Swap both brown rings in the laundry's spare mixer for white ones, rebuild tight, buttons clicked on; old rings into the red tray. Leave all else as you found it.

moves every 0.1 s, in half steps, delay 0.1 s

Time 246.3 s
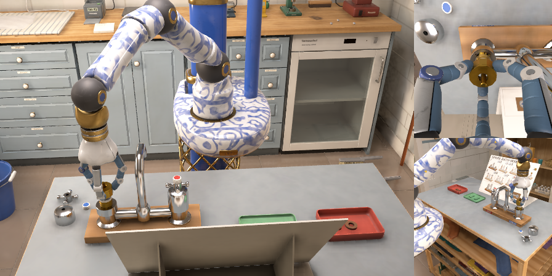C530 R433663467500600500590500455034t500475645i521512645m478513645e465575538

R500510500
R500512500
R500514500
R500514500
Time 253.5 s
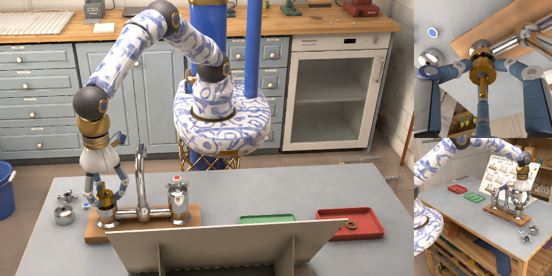C530 R433668466500600500564500423039t500473646i523514646m476514646e467577536

R498500501501390502500
R500498500500390500500
R500498500500392500500i500499499
R500500500501392502500
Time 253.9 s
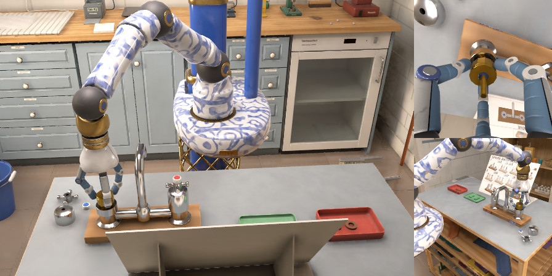C530 R433667466500600500600500496041t500472646i524514646m475515646e462578538

R500500500499390503500i501500500
R500500500500392500500i501501500
R499500503500398500500t500501501i499501501m501499501
R500500500500432500500t500502500i497499500m503498499
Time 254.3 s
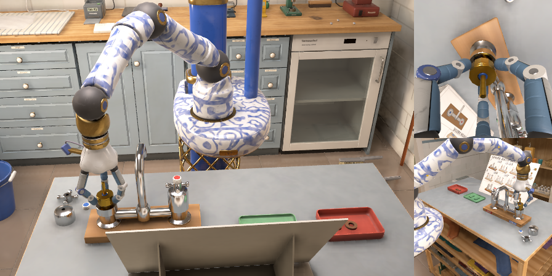C530 R433668466500600500570500571041t500472646i525514646m475515646e457579540

R500498500500472500500t500513495i483491493m517490492
R500500500500492500500t500524488i470483482m531482481
Rt500526487i470482480m532481479
Rt500522490i474484484m529483483
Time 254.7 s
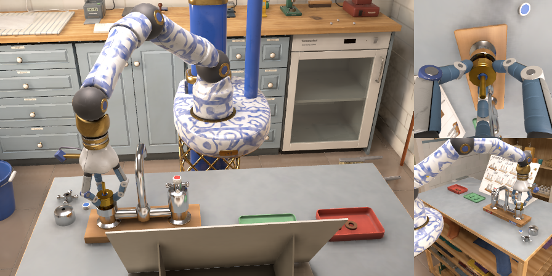C530 R433668466500600500553500585034t500475645i521512645m477513645e456580541

Rt500520491i476486486m527485485
R500498500500506500500t500518492i478487487m525486487
R500498500500540500500i479487488m523487487
R500498500500574500500t500517493i479488489m522486488
R500498500500590500500
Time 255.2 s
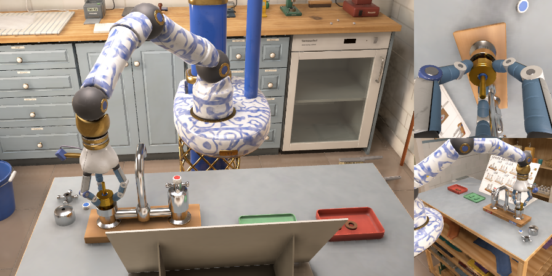C530 R433668466500600500563500577034t500475645i521512645m478513645e456579540

R500498500500592500500t500516493i479489489m521487489
R500498500500592500500i480489489
R500498500499594498500
R500498500499594498500t500515494i481489490m520487490
